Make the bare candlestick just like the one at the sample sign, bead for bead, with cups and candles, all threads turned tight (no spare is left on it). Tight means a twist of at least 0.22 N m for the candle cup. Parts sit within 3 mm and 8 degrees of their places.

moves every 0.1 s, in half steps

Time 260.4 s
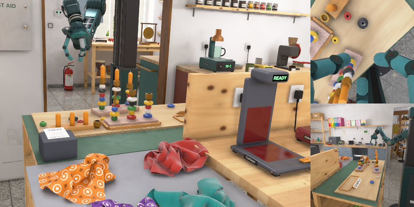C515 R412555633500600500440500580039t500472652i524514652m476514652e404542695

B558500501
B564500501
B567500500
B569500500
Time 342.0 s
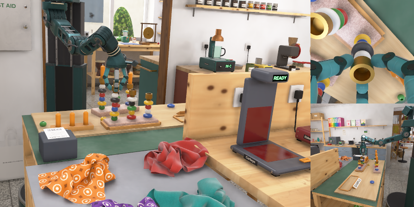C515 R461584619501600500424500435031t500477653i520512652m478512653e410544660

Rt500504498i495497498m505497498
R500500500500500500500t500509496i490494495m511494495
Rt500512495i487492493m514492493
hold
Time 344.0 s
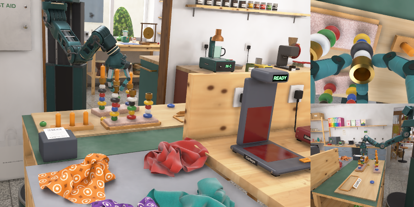C515 R461584619499600499401499489034t500474652i521512652m477513651e409556665

R500498500501400498500t500504501i497498501m502499501
R500498500501422498500
R502498501501452498500t500505500i496498500m504498500
R500500500500480500500t500499500i499500500m504497500
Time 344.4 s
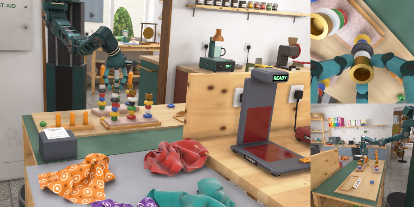C515 R462584619501600500424501435031t500477653i520512653m478513653e410544660

R497500500500510500500t500505498i495497498m504497498
R498500499500536500500t500509496i490494495m509495495
R500500500500566500500t500510496i489493495m509495495
R500500500499594502500
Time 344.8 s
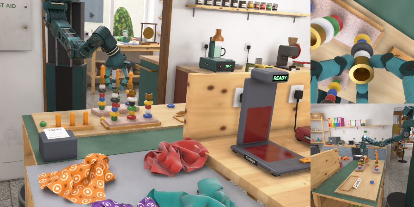C515 R461584619500600500407500464029t500477653i519511652m480512652e409549662

R500500500500610500500
R500500500500614500500t500510496i490494495m510494496
R500498500500602500500t500505498i495497498m505497498
R502498501498578499500t500499500i501500500m499500500
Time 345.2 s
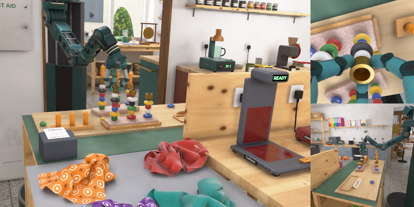C515 R461584619500600500407500538029t500477653i519511652m479512652e409560669

R502498501498548499500
R500500500500520500500t500498500i501501500m499501500
R500500500502490501500t500497500i501501500m498501500
R500500500500464500500t500497500i502501500m498501500
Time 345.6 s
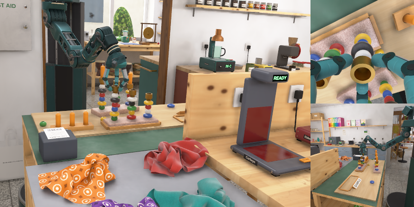C515 R461584619500600500411500545034t500475653i521512653m477513652e410561670

R500502500499434502500
R497502500499406502500t500498500i502501500m500500499
R498500499500388500500t500499500m501500500
R498498499501386498500t500501500i499499500m500500501
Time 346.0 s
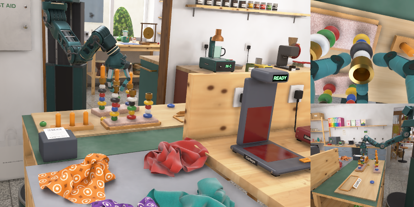C515 R461584619500600499402499478037t500473653i523513653m477513652e409556665

R500498500501400498500t500505500i495497500m503498501
R500500500501422498500t500505500m504498500
R502500501503452500500t500505500i495497500m505497500
R500498500502480501500t500501499i498499499m501499499
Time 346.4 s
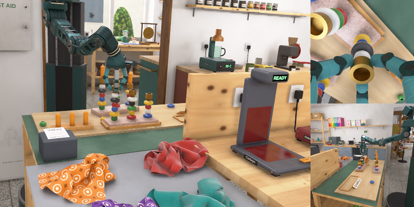C515 R461584619500600500424500435030t500477653i520511654m479512653e410544660

R500500500500510500500t500505498i493496496m506496497
R500500500500536500500t500509496i488493493m512493494
R500500500500566500500t500512495i485491492m515491493
R500500500499594502500i486492493
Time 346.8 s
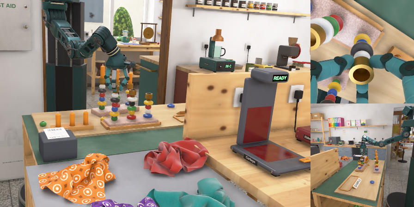C515 R461585619500600500407500464028t500478652i518510652m480512652e409549662

R499498502498610499500
R499498502498614499500t500510496m513492494
R500498500500602500500t500505498i494496497m506496497
R502498501500580500500t500500499i499500500m499500500
